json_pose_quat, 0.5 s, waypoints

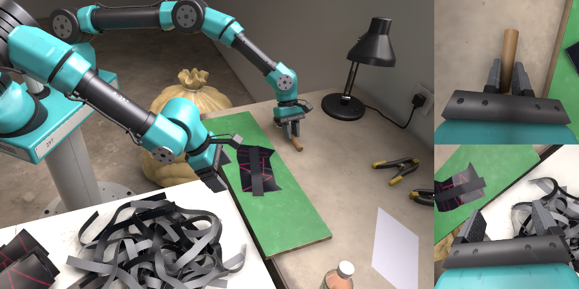R 771 -190 188, 52 14 -84, 25 -97 -1, 82. L 877 223 26, 37 -42 -83, -74 -67 0, 22. Camera 984 -768 858, -27 68 -68, 92 38 2
{"right": {"position": [0.771, -0.190, 0.188], "rotation": [0.038, -0.953, -0.121, -0.276], "gripper": 0.082}, "left": {"position": [0.877, 0.223, 0.026], "rotation": [0.120, 0.875, -0.388, 0.265], "gripper": 0.022}}

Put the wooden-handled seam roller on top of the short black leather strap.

{"right": {"rotation": [0.037, -0.952, -0.123, -0.278]}, "left": {"position": [0.873, 0.213, 0.068], "gripper": 0.000}}
